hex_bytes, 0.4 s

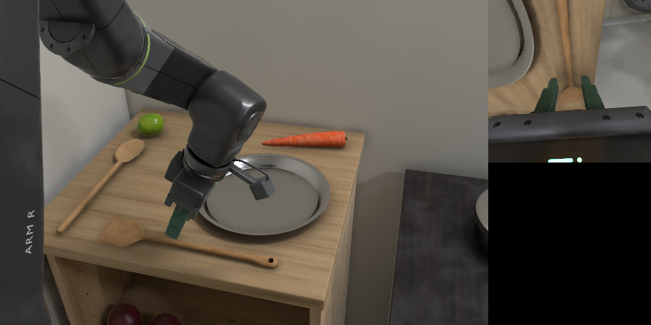R -124 520 628, -40 91 13, -32 -1 -95, 34. Camera 1400, -3 55 83, 100 5 0

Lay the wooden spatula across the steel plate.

8707FF92880E8137D9B06
